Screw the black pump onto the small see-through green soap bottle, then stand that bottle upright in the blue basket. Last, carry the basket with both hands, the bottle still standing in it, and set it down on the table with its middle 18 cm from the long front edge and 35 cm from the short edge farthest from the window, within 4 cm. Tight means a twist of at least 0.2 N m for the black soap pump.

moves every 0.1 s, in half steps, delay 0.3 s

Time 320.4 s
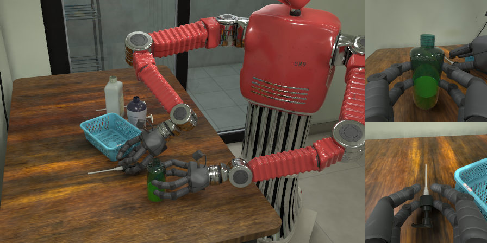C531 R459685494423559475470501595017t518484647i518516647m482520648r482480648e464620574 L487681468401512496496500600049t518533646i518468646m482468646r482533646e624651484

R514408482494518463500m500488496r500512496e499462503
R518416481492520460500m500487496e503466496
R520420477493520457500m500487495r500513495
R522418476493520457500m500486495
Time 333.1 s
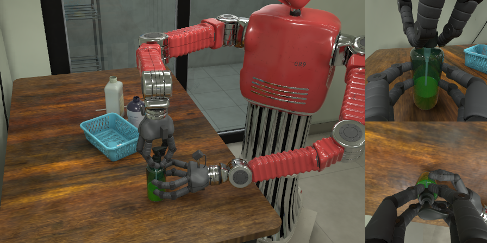C531 R486664468499600500591501542005t518490646i518511646m482510645r482494645e479611550 L487680468401512497497500600047t518532646i518469646m482469646r482532646e624651484

R501496502498614501500t500503499i500495498m500497499r500502499
R501498502499614498500t500502499i500497498m500498499r500501499
R501498502499610498500i500498499m500499500r500499500
R501498502500588500500t500501500i500499500m500499500r499500500
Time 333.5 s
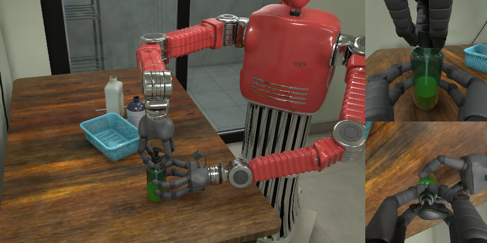C531 R486664468499600500594501466003t519491646i518510646m482509646r482495645e479611550 L487680468401512497497500600047t518532646i518469646m482469646r482532646e624651483

R501496502498548501500t500501500i500499500m500499500
Rt500499500i500499500m500501500
R499496503500502500500i500500499r500499500
Rt500499500i500501500m500502500
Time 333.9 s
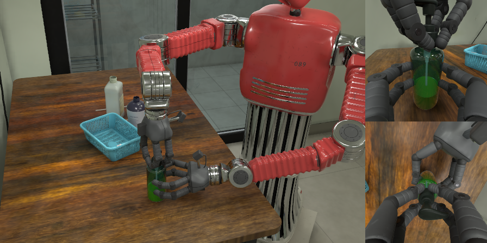C531 R486664468499600501552501415005t519491647i518511647m482509646r482494646e479612550 L487681468401512497497500600047t518532646i518469646m482469646r482532646e624651483

Rt500498500i500502500r500498500
Rt500494500i500505500m500506500r500493500
Rt499489500i500510500m500509501r500485501 L501496502
Ri500512500m500509501r500483501
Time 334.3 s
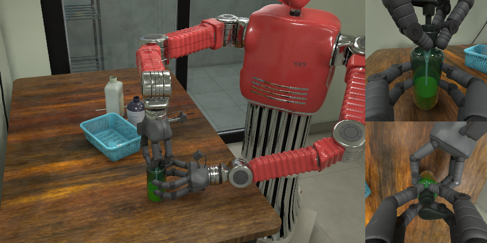C531 R486664468500600501550501414007t519490647i518512646m482511646r482494645e479612550 L487681468401512497497500600047t518532646i518469646m482469646r482532646e624651483

Rt500496500i500508500m500505501r500491501
Ri500501500m500502500r500498500
Ri500497500r500501500
R503498501500474500500
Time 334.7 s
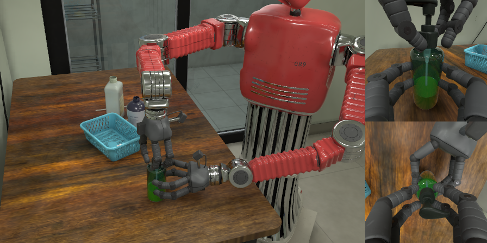C531 R486664469499600501550501414027t518480647i518522646m482519647r482480646e479612550 L487681468401512497497500600047t518532646i518469646m482469646r482532646e624651484

R503498501500430500500
R501496502500398500500
R501496502500384500500
R501496502500380500500
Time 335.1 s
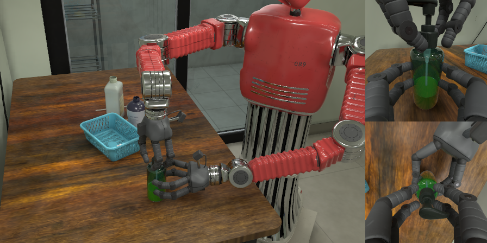C531 R486664468499600501560501420025t519480647i518521646m482520647r482480646e479612550 L487681468401512497497500600047t518532646i518469646m482469646r482532646e624651484

R501498502501380502500
R501496502501382502500
R501496502503380501500
R501496502502384499500
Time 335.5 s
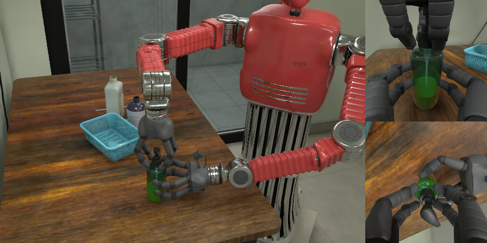C531 R486664468500600500599500488025t519480647i518520646m482520647r482480646e479612550 L487681468401512497497500600047t518532646i518469646m482469646r482532646e624651484

R501498502502382499500
R501498502500382500500
R501496502500380500500
R501496502500384500500
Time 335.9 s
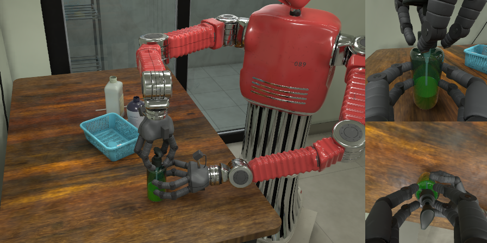C531 R486664468499600500576500565025t519480647i518520646m482520647r482480646e479611550 L487681468401512497497500600047t518532646i518469646m482469646r482532646e624651484

R501496502500382500500
R501496502500382500500
R501496502501382502500
R501496502501382502500
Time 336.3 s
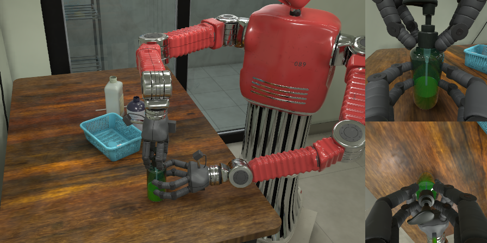C531 R486664468499600500503500600025t519480647i518520646m482520647r482480646e479611550 L487681468401512497497500600047t518532646i518469646m482469646r482532646e624651484

R501496502500380500500
R501496502502380499500
R501496502502384499500
R501496502500406500500t500504500i500497500m500497500r500503500
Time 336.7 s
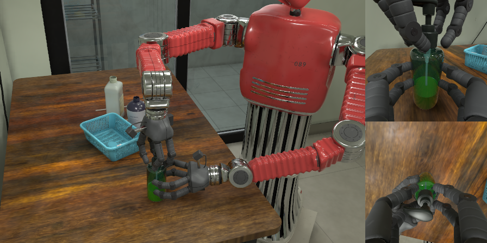C531 R486664468499600500428499569025t519480647i518520646m482520647r482480646e479611550 L487681468401512497497500600047t518532646i518469646m482469646r482532646e624651484

R501496502500450500500t500506500i500496500m500495500r500504500
Ri500496500r500504500
Rt500506500i500496500m500495500r500504500
Rt500505500i500496500m500495500r500504500
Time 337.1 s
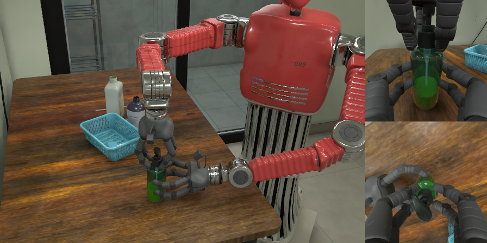C531 R486664468500600500400500505021t519482647i518519646m482519647r482481646e479611550 L487681468401512497497500600047t518532646i518469646m482469646r482532646e624651484

Rt500505500i500496500m500495500r500504500
Rt500506500i500495500m500495500r500504500
Rt500506499i500495500m500495500r500504500
Rt499506499i500495500m500495500r500505500
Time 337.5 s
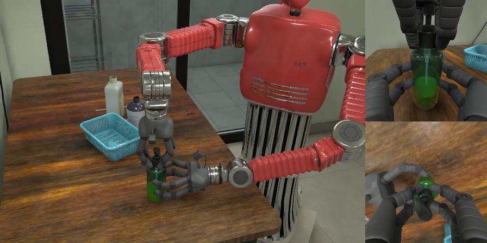C531 R486664468500600500400500503010t519489647i518514646m482513647r482486646e479611550 L487681468401512497497500600047t518532646i518469646m482469646r482532646e624651484

Ri500495500m500500499r500505500
Ri500495500m500500499r500506500
Rt500503499i500495499r500506499
Rt500507497i500491496m500490496r500509496
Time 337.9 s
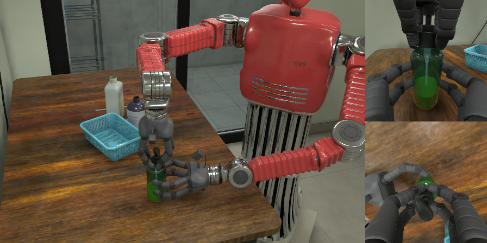C531 R486664468500600500400500503001t519493647i518510647m482510648r482489647e479611550 L487681468401512497497500600047t518532646i518469646m482469646r482532646e624651484

Rt500517491i500477487m500476488r500522487
Rt500525484i500466477m500465478r500534477
Rt499524485m500467479
R501496502498522501500t499518490i500474485m500477487r500523487
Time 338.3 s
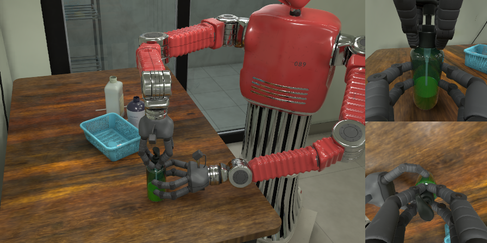C531 R486664468500600500400500503000t519494647i518508647m482510646r482491647e479611550 L487680468401512497497500600047t518532646i518469646m482469646r482532646e624651484

R500496500498562501500
R500496500500594500500
R501496502500606500500e502494499
R501496502500608500500t499519489i500473484m500478487r500523486
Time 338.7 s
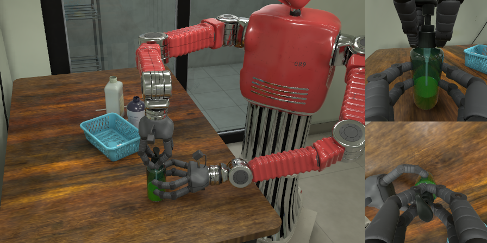C531 R486664468499600500401499513000t520496646i518506646m482502644r482496644e479611550 L487680468401512497497500600047t518532646i518468646m482469646r482532646e624651483

R501494502498610501500t499518490i500474485m500480488r500521487
R501496502498608501500t498519489i500473484m500478487r500523486
R500496500498608501500t498522487i500469480m500475483r500526483
R500496500497608499500t498524485i500466477m500472481r500529480
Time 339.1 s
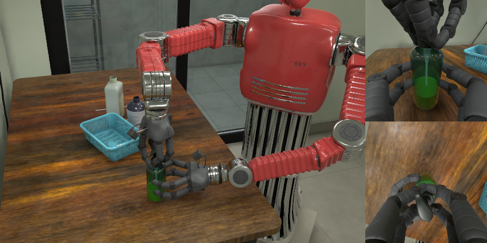C531 R486664469499600500435499576000t520496646i518506646m482502644r482496644e479610550 L487680468401512497497500600047t518532646i518468646m482469646r482532646e624650483

R500496500497608499500t499525484i500465476m500471479r500530479
R499496503500606500500
R501496502500608500500
R500496500498608501500
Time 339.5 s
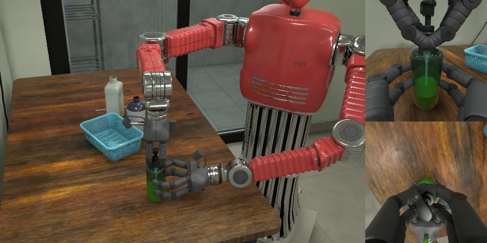C531 R486664468499600500505500600000t520496646i518506646m482502644r482497644e479611550 L487680468401512497497500600047t518532646i518468646m482469646r482532646e624650483

R500496500498608501500
R498496501500610500500t498523485
R499496503499606498500m500468478
R499496503498586501500
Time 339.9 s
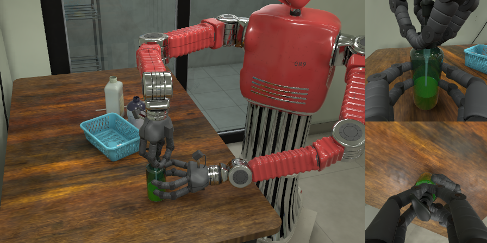C531 R486664468499600500572501569000t520498645i518505645m482504644r482497644e479611550 L487680468401513497497500600047t518532646i518468646m482469646r482532646e623650483

R499496503498548501500i500469478
hold
Lm500539485r500463486
hold
